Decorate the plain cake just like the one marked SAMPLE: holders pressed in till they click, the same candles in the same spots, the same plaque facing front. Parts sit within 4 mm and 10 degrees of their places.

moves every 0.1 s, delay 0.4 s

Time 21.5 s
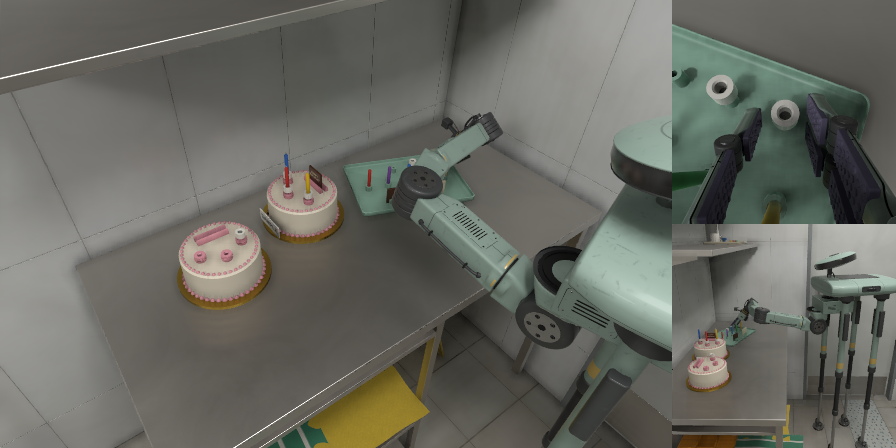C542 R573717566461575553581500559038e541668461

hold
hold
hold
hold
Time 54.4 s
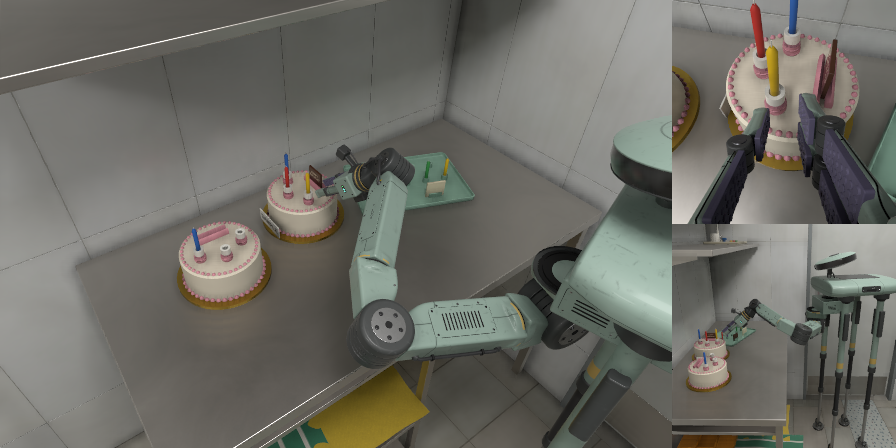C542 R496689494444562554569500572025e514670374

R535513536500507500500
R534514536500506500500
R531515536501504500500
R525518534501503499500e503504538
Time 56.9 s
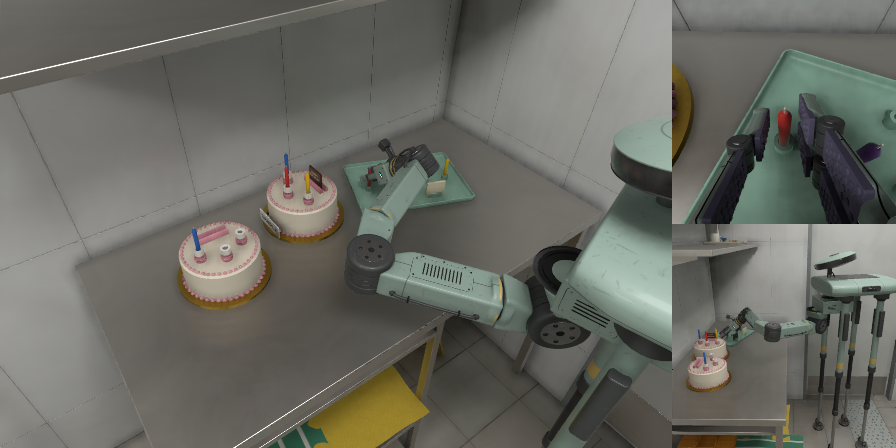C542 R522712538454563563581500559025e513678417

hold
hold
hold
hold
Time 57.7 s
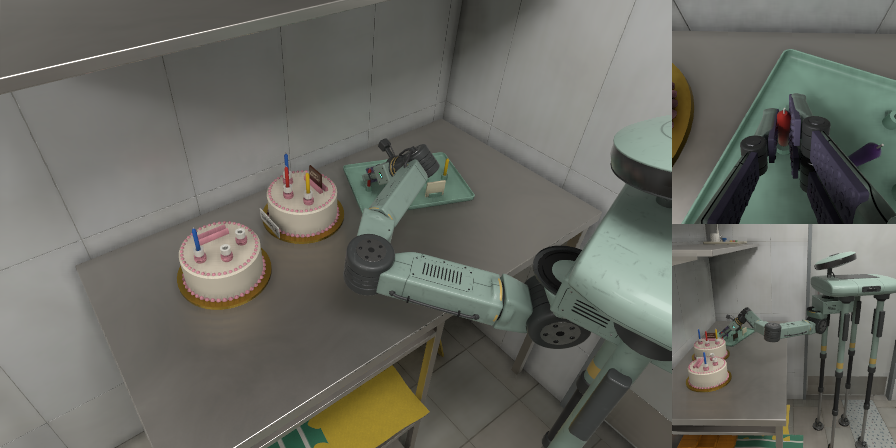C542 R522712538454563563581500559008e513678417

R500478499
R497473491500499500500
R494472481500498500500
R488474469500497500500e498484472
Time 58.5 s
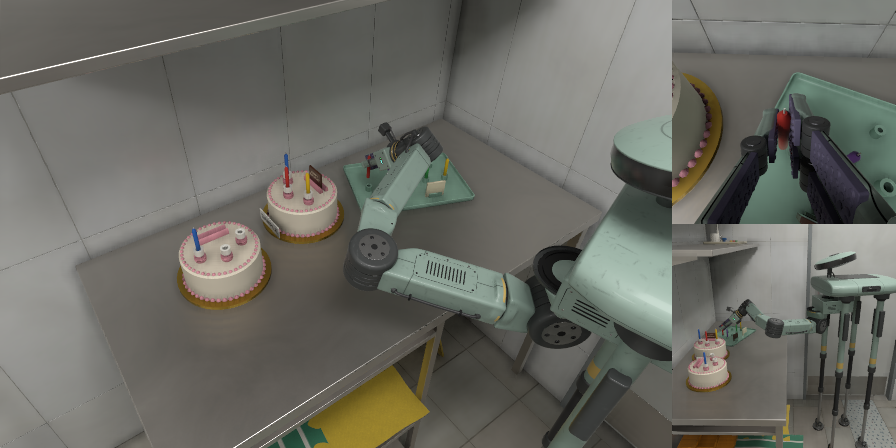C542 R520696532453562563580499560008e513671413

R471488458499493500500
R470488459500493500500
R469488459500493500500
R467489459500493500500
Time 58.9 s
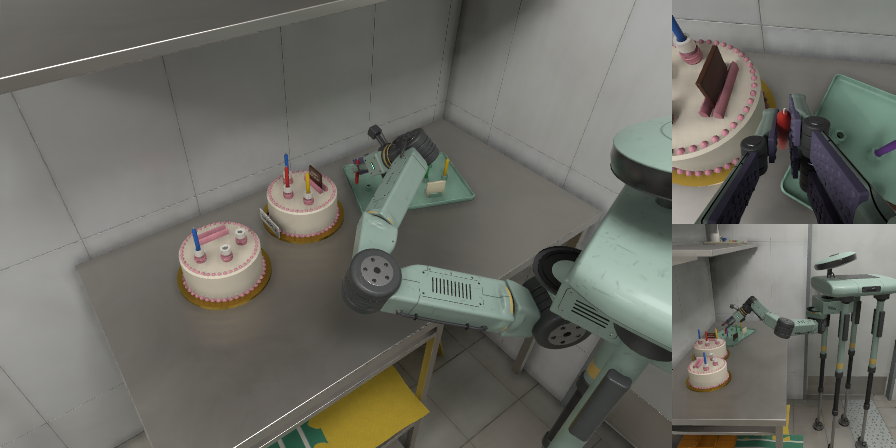C542 R510688513448562558574499567008e512667396

R466489460500493500500
R465490463499493500500
R464490463499493500500
R463491464500492500500
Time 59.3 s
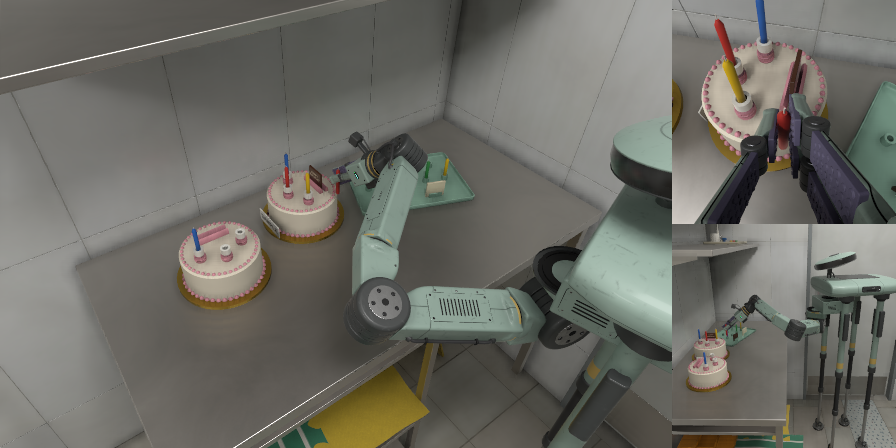C542 R497683495442562553567499574008e514667379

R461490464500492501500
R460491465500493501500
R460492467500493500500
R458493469500493500500
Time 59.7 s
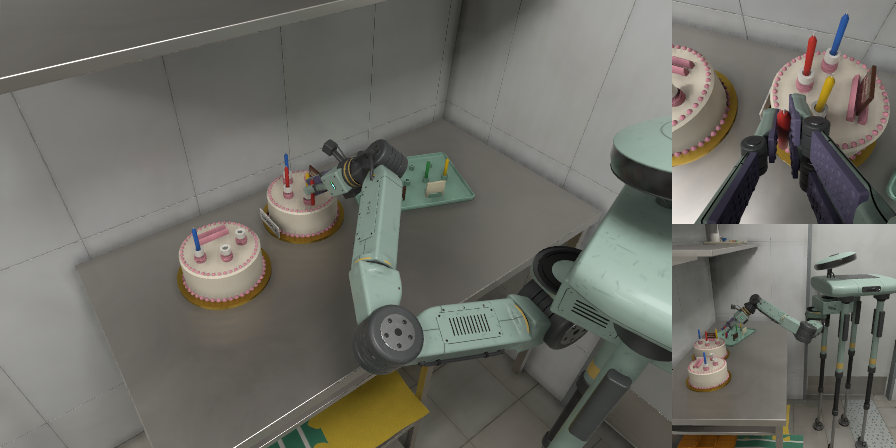C542 R481678478437563546559500581008e518668365

R457494470500493501500
R457496472500494501500
R456498473500494501500
R457503477500496500500
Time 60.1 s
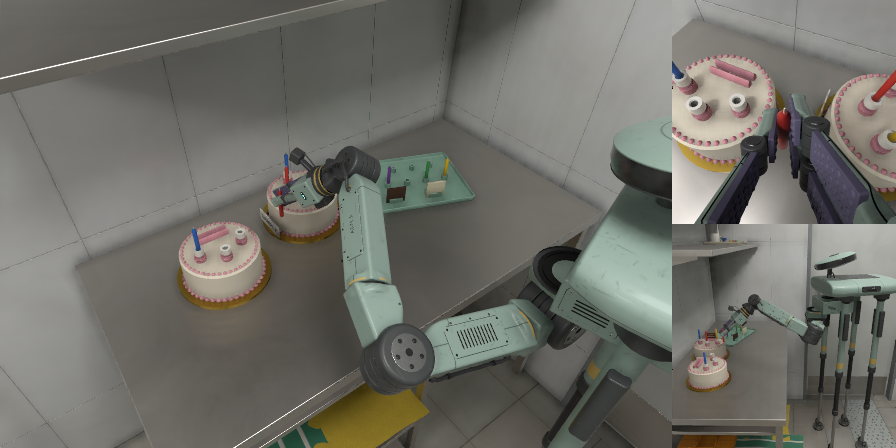C542 R463674463432563539550500587008e521669357

R461507482500497500500
R474511490
R488512496
R496508499
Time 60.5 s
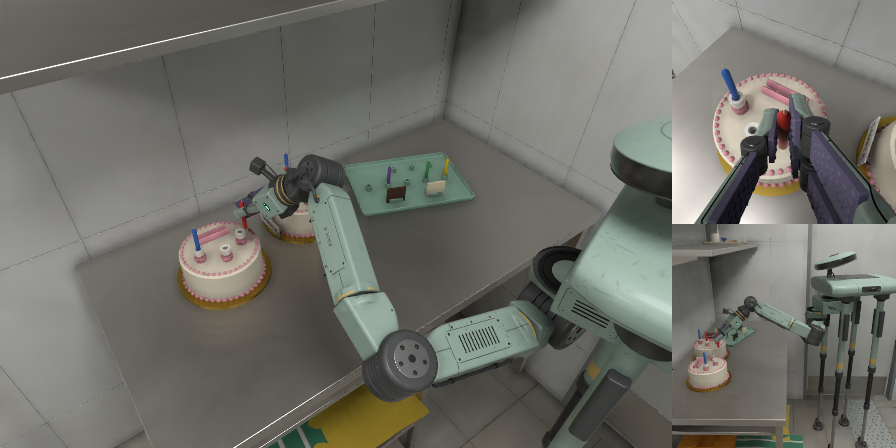C542 R444673451429562533542500591008e522670355

hold
R500500500
hold
R500500500
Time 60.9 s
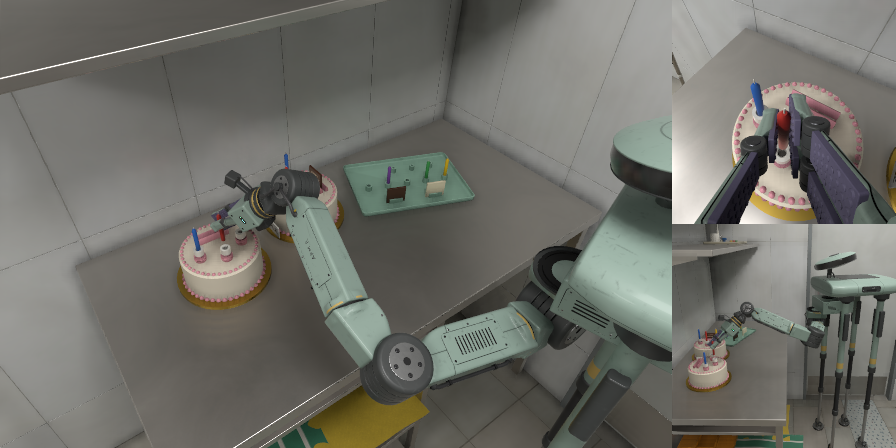C542 R434678447429562532540500591008e521673356

R501504500
R502508499
R501510499
R501510500
R500511500
R500511500
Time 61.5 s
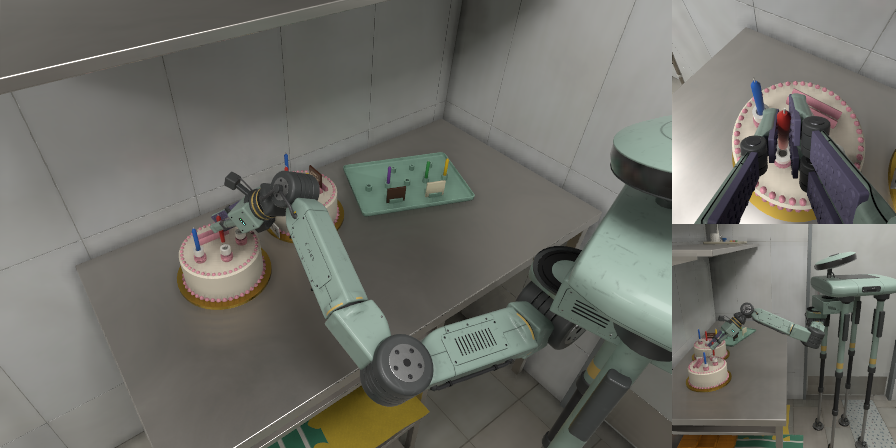C542 R435679447429562532540500591008e521674355

R500510500
R500508500
R500505500
hold
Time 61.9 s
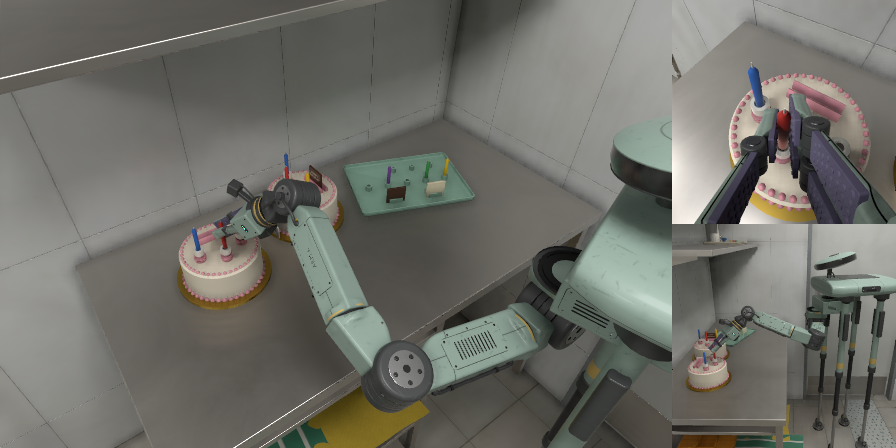C542 R435683447428562532540500591008e521676354

hold
R500502500500500500516
hold
hold
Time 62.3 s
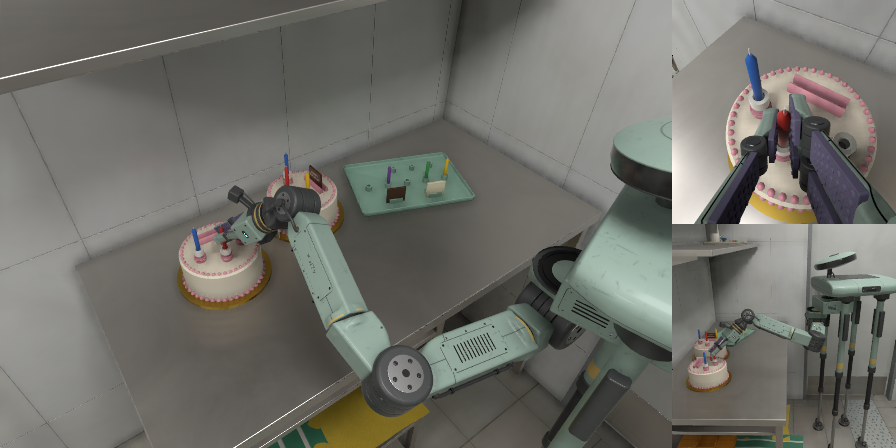C542 R435686447428562532540500591008e521678353

R500499500
hold
hold
R504497499
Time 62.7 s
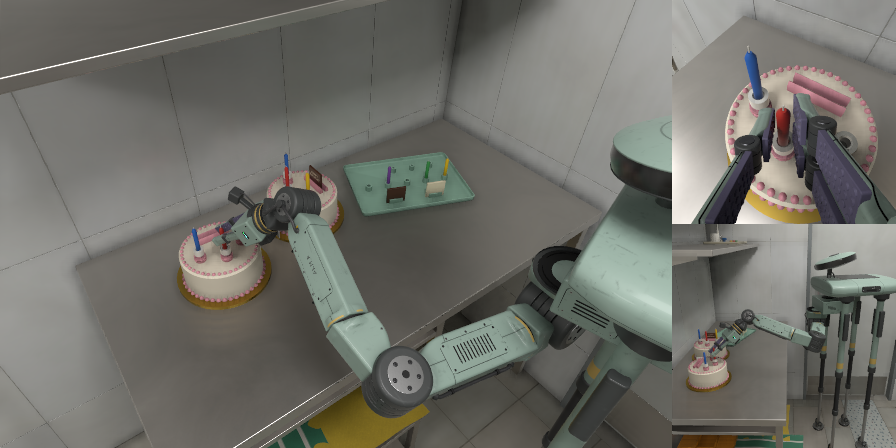C542 R435687447428562532540500591019e521678353

R510492496
R517485493
R523481491
R530483497500501500500
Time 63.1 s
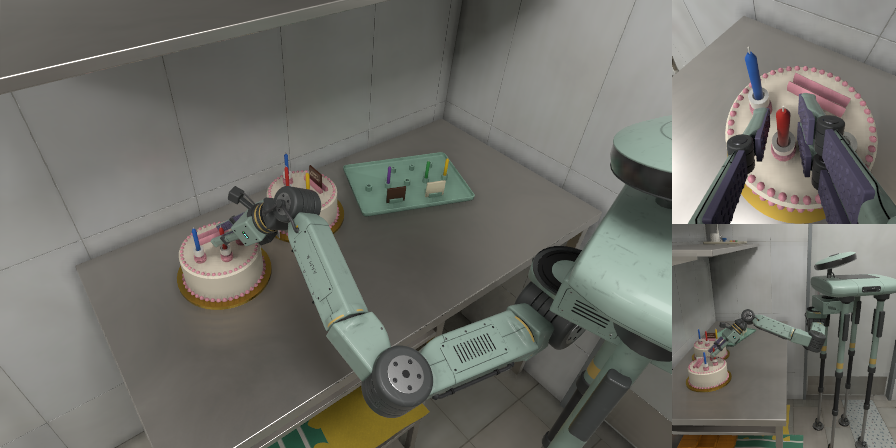C542 R435687447428562532540500591024e521678353

R537488507500502499500
R542495517499503499500
R545499523500505500500
R546502527500507500500
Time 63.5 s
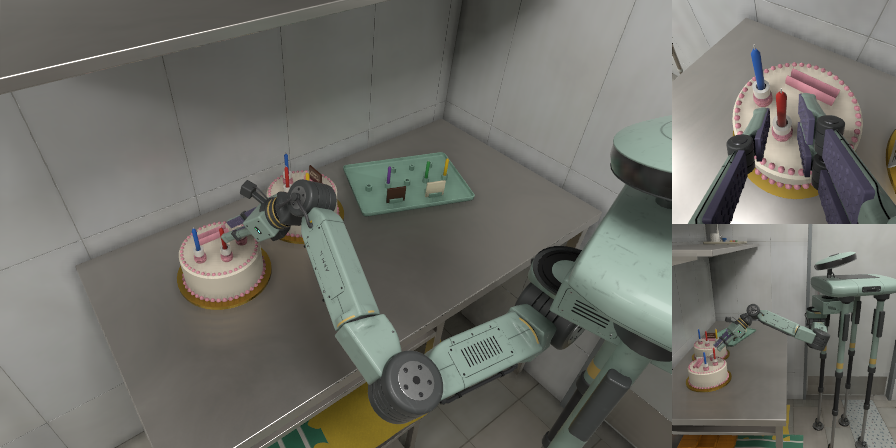C542 R444680444428562532541500591024e524676349

R545504528500507499500
R544505529500507499500e496492509
R544505531500508500500
R544506531500509500500
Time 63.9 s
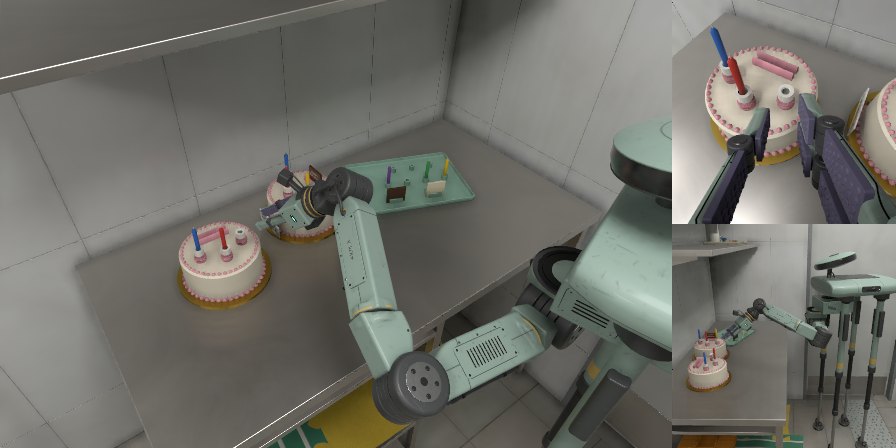C542 R462678452430562536546500589024e525673347

R543506530500508499500
R544506531500508499500
R543507531500508500500
R543508530500508500500
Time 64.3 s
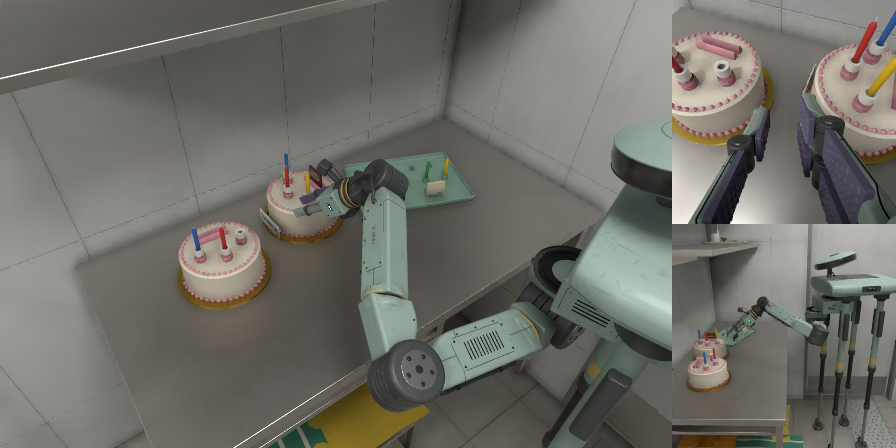C542 R482680464435562544556500583024e524670351

R544508531500508500500
R543507531500508500500
R541507531500508499500
R543508532500509499500
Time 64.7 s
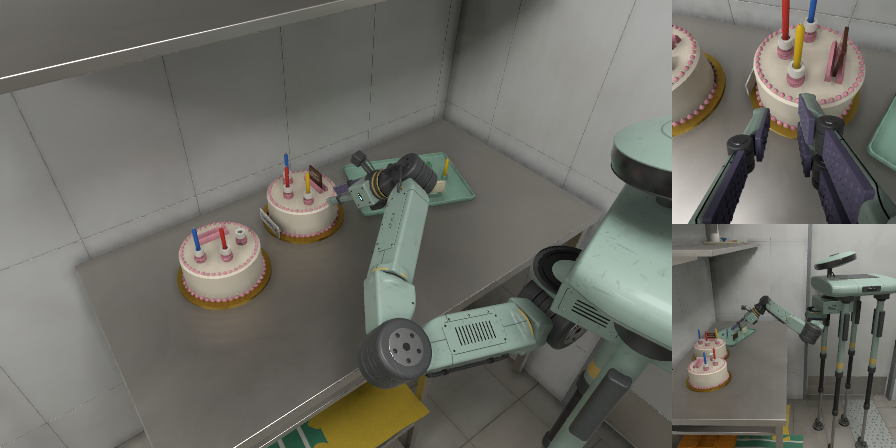C542 R501683478440562551565500576024e520668359

R543508532500509500500
R542507531500508500500
R542508531500508500500
R543508532500508500500
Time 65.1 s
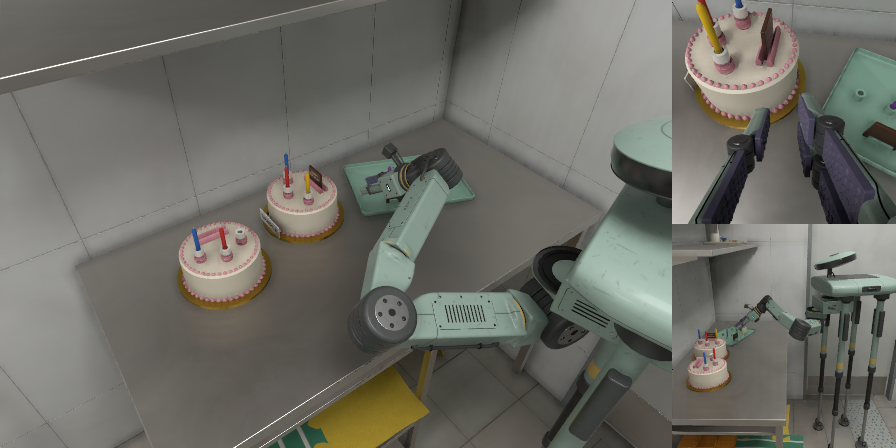C542 R520686491447562558574500568024e516665373

R542509531500508500500
R542509532500508500500
R541509532500508499500
R541509532500508499500
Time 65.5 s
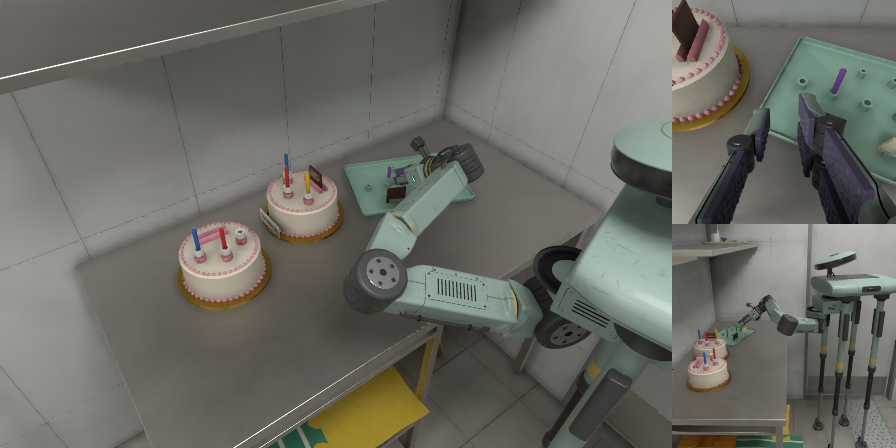C542 R539690505454562564581500558024e514662391

R540510532501508500500
R540511532501508500500e514500542
R539512533500507500500e517500543
R537514534500505500500e519504544
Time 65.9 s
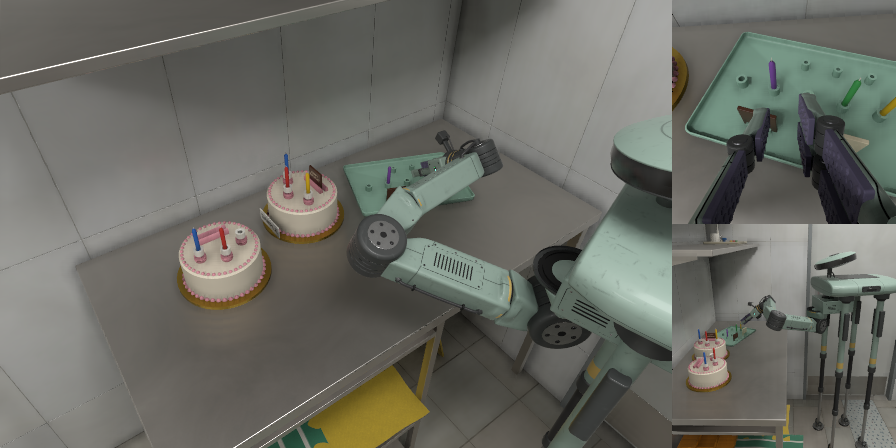C542 R557694520462562568588500548024e516660412

R531516533500503500500e518506539
R522516527
R511513519501501500500
R503509511
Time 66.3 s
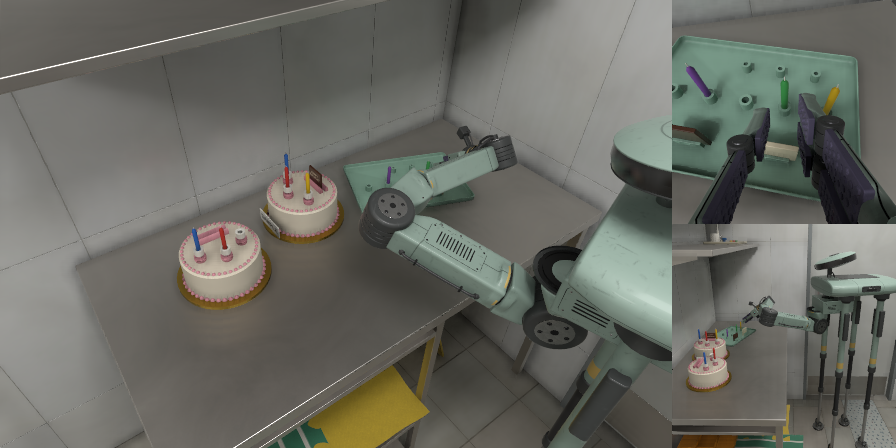C542 R576700536469562572592501539024e524661436

R500504505
hold
hold
hold
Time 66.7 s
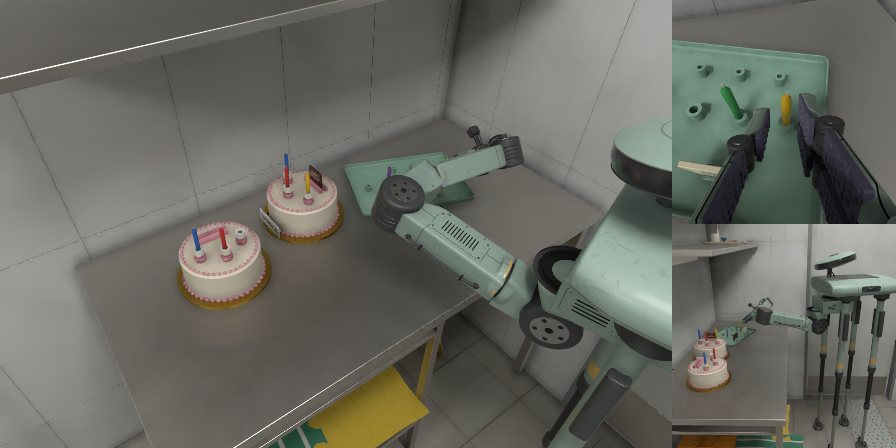C542 R583705545470562573593501537024e529663446

R498506504
R496511509
R495513512
R495511512
R496508510
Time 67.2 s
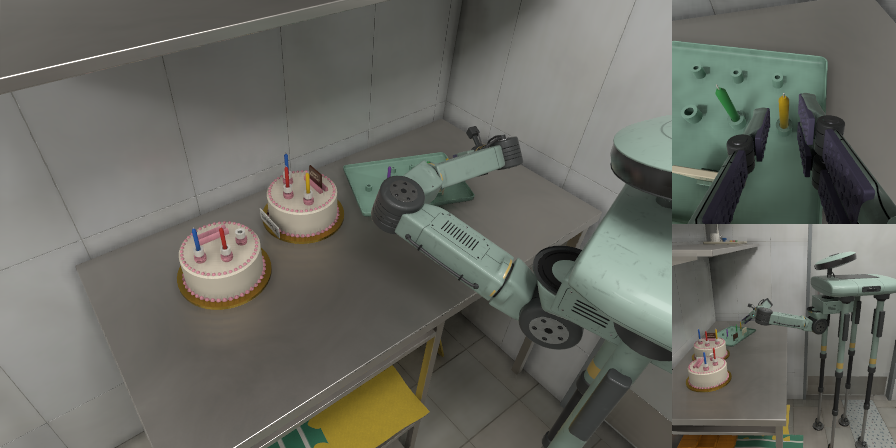C542 R583706545471562573593500537024e529664446

R497506507
hold
R499501501
R500500500500500500476
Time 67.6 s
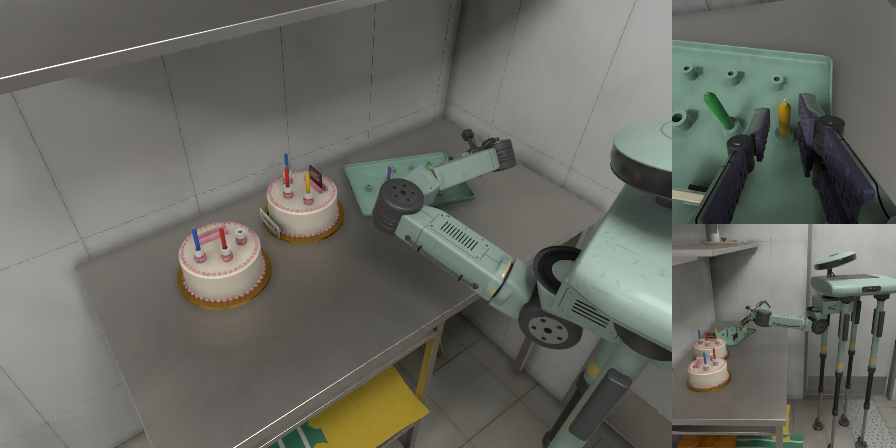C542 R581711550471562573593501537024e529667448

hold
hold
hold
hold
